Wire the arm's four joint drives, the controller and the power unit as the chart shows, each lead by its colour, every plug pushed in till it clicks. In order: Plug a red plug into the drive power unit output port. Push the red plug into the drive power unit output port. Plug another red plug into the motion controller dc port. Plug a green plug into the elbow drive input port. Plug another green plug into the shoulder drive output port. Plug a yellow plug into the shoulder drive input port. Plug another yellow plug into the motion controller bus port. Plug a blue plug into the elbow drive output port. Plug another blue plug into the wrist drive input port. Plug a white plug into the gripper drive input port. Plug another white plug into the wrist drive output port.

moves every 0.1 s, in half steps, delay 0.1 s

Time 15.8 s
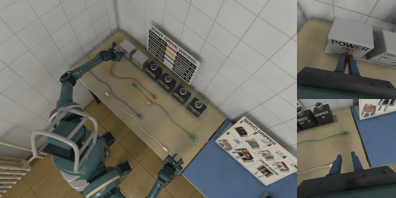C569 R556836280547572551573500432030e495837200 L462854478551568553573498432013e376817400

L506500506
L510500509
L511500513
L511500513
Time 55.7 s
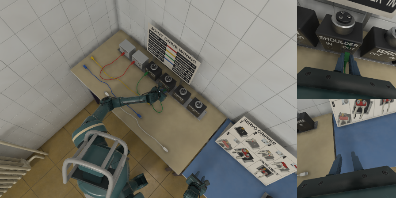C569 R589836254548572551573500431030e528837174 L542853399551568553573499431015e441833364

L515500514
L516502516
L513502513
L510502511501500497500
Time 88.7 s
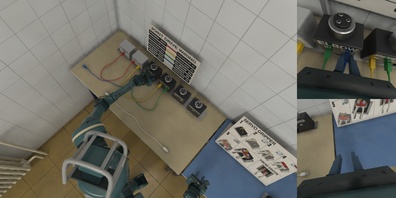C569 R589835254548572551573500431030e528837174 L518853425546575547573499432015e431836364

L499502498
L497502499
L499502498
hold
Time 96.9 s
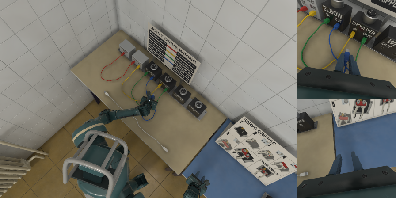C569 R589836254548572551573500431030e528837174 L522849384530568567591501458015e439848347

L620504437499536498500
L618506444500532500500
L612514470500524500500
L602522496500516500500
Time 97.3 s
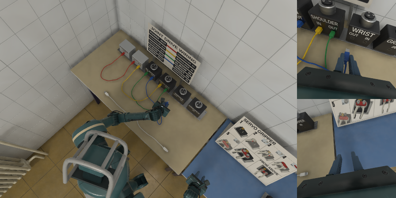C569 R589836254548572551573500431030e528837174 L546849371546568557578501437015e454846343

L579524513497508499500
L550518517
L524510513
L506504506500500500500e501494508
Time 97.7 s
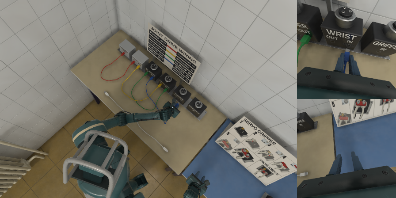C569 R589836254548572551573500431030e528837174 L564853372550568553573500432015e465841341

hold
hold
L498502501
hold
hold
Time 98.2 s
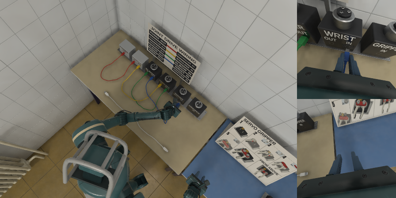C569 R589836254548572551573500431030e528837174 L564854372550568553573500432015e465840342

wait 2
L501500504499500498500
L502500506497500497500
L505500509
L510500511
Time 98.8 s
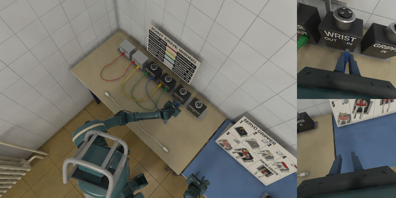C569 R589836254548572551573500431030e528837174 L564854373551568553573499432015e465840342

L513500513
L513500513
L510500511
hold
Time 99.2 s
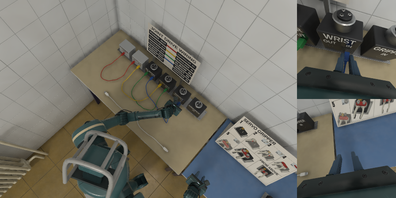C569 R589835254548572551573500431030e528837174 L566853375551568552573498432015e467839343

hold
L505502509
L511502513
L514502516
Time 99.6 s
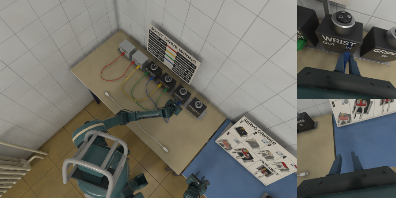C569 R589835254548572551573500431030e528837174 L567853375551568552573498432015e467838343

L515502518
hold
hold
hold
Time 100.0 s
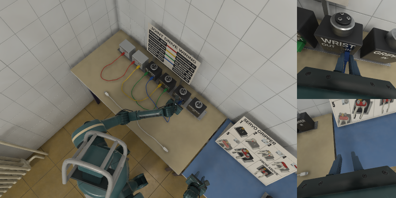C569 R589835254548572551573500431030e528837174 L568853376550569552573499431015e469837343

L505502507
L498502501
L497502499
hold
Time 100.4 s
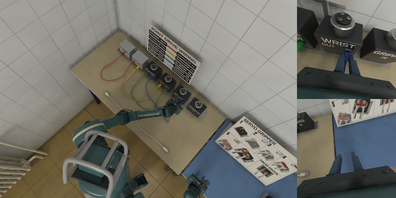C569 R589836254548572551573500431030e528837174 L568853376551568552573498431015e468838343

hold
L498502501500500500515
hold
hold
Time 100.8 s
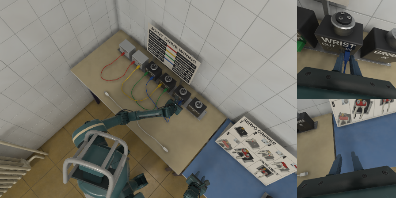C569 R589836254548572551573500431030e528837174 L568854376551568552573498431025e468838343

hold
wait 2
Le499494511
Le495482529
L501498502e494474544
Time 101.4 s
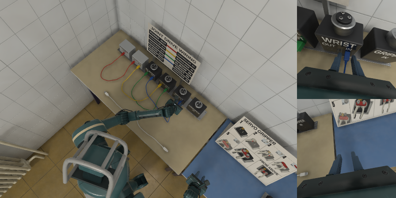C569 R589836254548572551573500431030e528837174 L568854376551568552573498431030e467838344

Le495470546
Le494468544
Le495464542
L498500501500500500500e498472530
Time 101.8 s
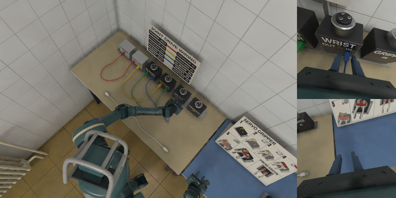C569 R589836254548572551573500431030e528837174 L568853376551568553573498431030e466832353

Le499486515
hold
hold
L499496498
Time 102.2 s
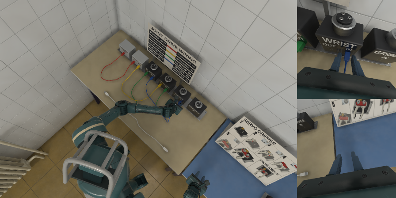C569 R589836254548572551573500431030e528837174 L568854376551568553573498432030e466828357

L487472487
L472448469500502500500
L456448441500512500500
L448466416498526501500
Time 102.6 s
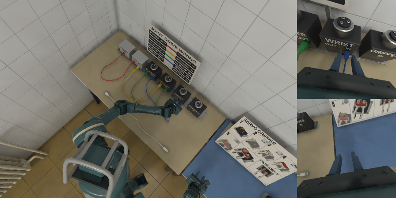C569 R589836254548572551573500431030e528837174 L565848373551568552572498431030e464828358

L453488406499544503500
L465500404499556503500e447506525
L472508406499564503500e450498526
L472508406499566503500e453494525
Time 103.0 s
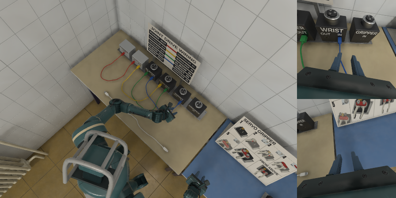C569 R589836254548572551573500431030e528837174 L555844355563569536550499414030e455831362

L469508405499566503500
L469508405501564502500
L469510405501566502500
L467510404499566504500
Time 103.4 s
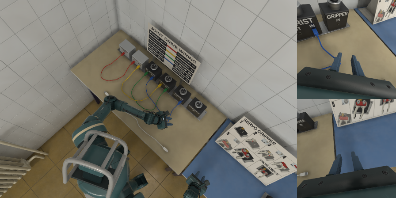C569 R589836254548572551573500431030e528837174 L549845335572570504506500400030e446829366

L465512404499566504500
L464514409501564502500
L466516412500562500500
L466518421501556502500
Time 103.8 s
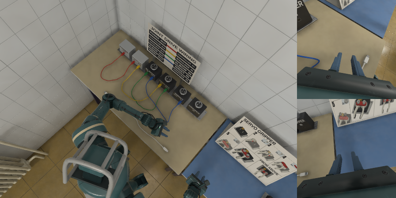C569 R589836254548572551573500431030e528837174 L542848316564571472460500408030e444827369

L474516437501544502500
L483510457501530502500
L490506478498516501500
hold
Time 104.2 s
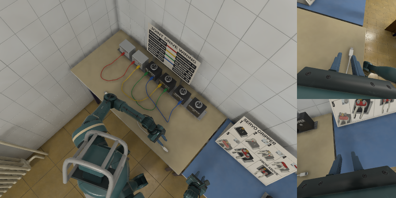C569 R589836254548572551573500431030e528837174 L536851302552572454433501426030e446827368

hold
hold
hold
L500516487502504499500
L502532474503506501500
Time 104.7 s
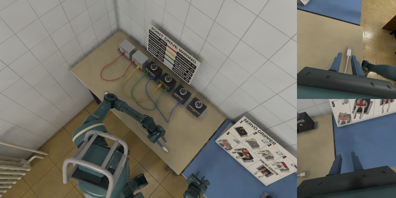C569 R589836254548572551573500431030e528837174 L536851302551572452431500427030e446827368

L508542468
L514540472500502500500
L514532480
L512524485
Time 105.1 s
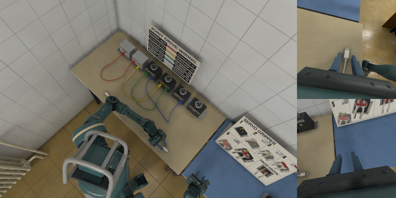C569 R589836254548572551573500431030e528837174 L537859296549572451429500429030e449830365

L508512493
hold
hold
L500498500500500500470
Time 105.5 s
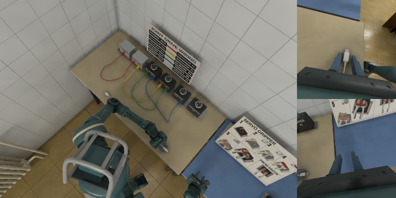C569 R589836254548572551573500431030e528837174 L539862294549572451429500429030e450832363

hold
hold
hold
hold
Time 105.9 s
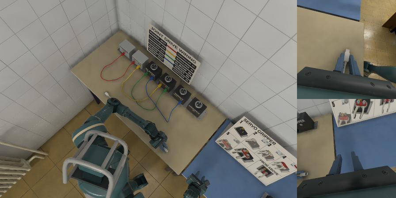C569 R589836254548572551573500431030e528837174 L539862294549572451429500429015e450832363

hold
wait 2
L484476516
L472450535500498500500
L482432551500484500500
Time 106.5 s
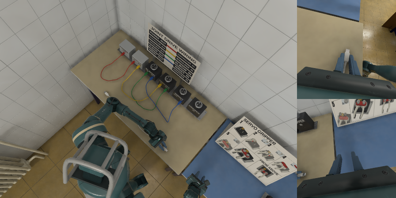C569 R589836254548572551573500431030e528837174 L537858296549572451429500429015e449831364

L506434553500468500500
L534454556500452500500
L552482558500442500500
L560498558500438500500
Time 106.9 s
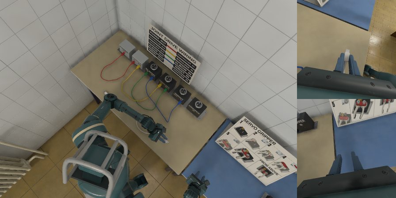C569 R589836254548572551573500431030e528837174 L540847308560572465450500413015e446827368

L562502557502436499500
L561502555502436499500
L559502556501434497500
L556502557501434497500e554510460
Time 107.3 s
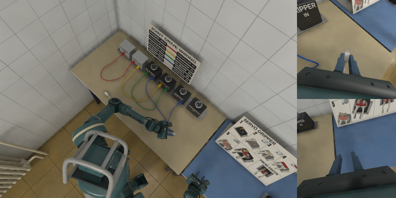C569 R589836254548572551573500431030e528837174 L553847320569572496493500400015e453831362

L554502558502436499500
L556500557502436499500
L555502555500436500500
L556504559500436500500
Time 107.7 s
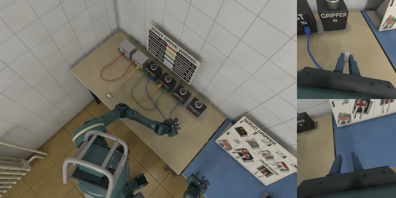C569 R589836254548572551573500431030e528837174 L564848332564572527539500408015e465832353

L561508566502440499500
L567516570502456499500
L568524569502472499500
L556524557
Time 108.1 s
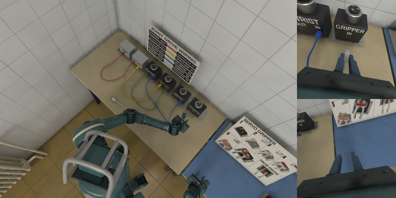C569 R589836254548572551573500431030e528837174 L578850346549572549571500429015e479828343

L538518538500498500500
L519512519
L508504506
Le499494504
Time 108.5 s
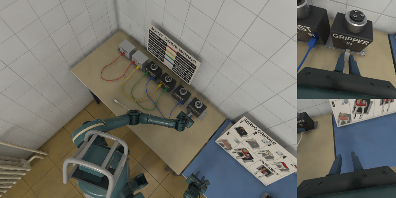C569 R589836254548572551573500431030e528837174 L585853353547572551573500432015e485823339

hold
hold
hold
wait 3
L502502506499500498500
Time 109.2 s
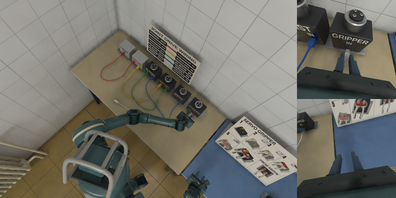C569 R589836254548572551573500431030e528837174 L585853353548572551573500431015e485822340

L505502509497498499500
L508502512497498499500
L512498511
L513500513
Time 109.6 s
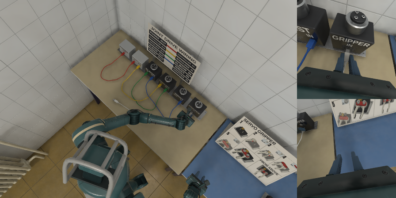C569 R589836254548572551573500431030e528837174 L586854355548572550573499432015e485822340

L512500511
L508502510
hold
hold
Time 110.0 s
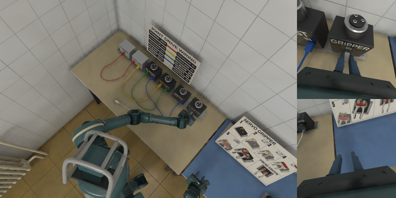C569 R589835254548572551573500431030e528837174 L588854356548572550573499432015e487820339

L507502508
L511502513
L514502516
L515502518
L512502515
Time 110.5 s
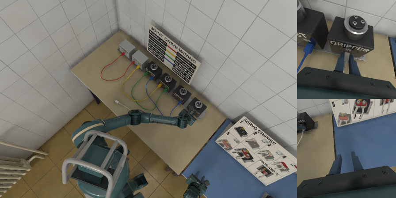C569 R589835254548572551573500431030e528837174 L589853357548573550573499432015e488819338

hold
hold
L505502507
L498502501
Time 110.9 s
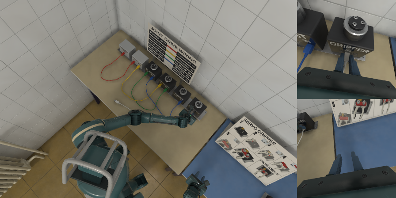C569 R589835254548572551573500431030e528837174 L589853357547573549573499432015e488818338

L497502499
hold
hold
hold
L498500501500500500515
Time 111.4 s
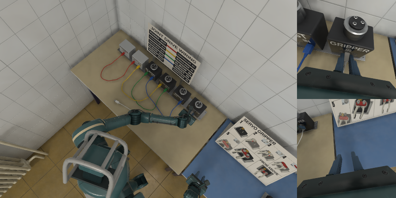C569 R589836254548572551573500431030e528837174 L589854357548572550573498432015e487820339

hold
hold
L500500500
L499496496
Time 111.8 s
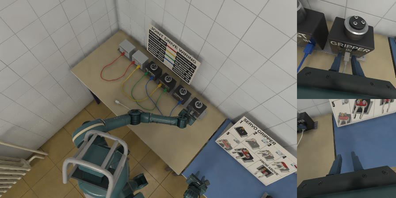C569 R589836254548572551573500431030e528837174 L588854357548572550573498432030e487820339

L488472485
L472448474
L443444469500504500500
L415456474501510502500e442532554
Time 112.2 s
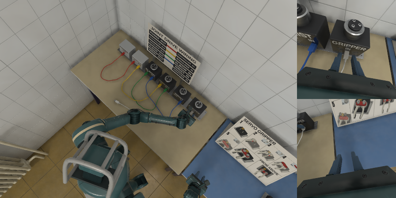C569 R589836254548572551573500431030e528837174 L585848354549572550573498432030e486821341

L396470504501516502500e418534575
L391478533501522502500
L391484552498524501500
L390484555498524501500
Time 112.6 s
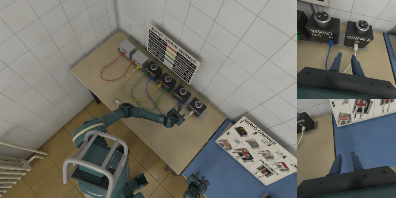C569 R589836254548572551573500431030e528837174 L566841354554572545565499424030e470827354

L388484556501524502500
L389482553501524502500e369480567
L390482555501524502500
L390482555501526502500
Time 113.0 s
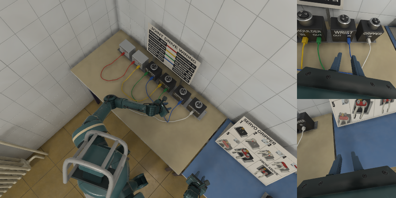C569 R589836254548572551573500431030e528837174 L543837365560572535551499414030e444827369

L393484552500526500500
L397484550500522500500
L414486540500518500500
L438488530501514502500
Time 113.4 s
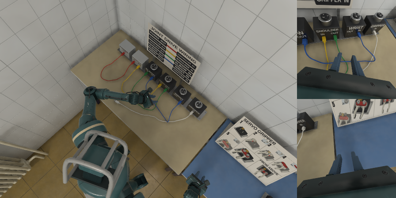C569 R589836254548572551573500431030e528837174 L520834376565572524535500406030e413815377

L469494515501508502500
L489498506
hold
hold
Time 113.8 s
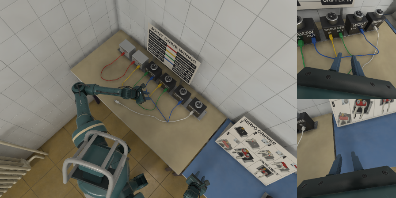C569 R589836254548572551573500431030e528837174 L512832379566572520529500404030e402805378

B500502502
B499507509
B497514518
B496521528
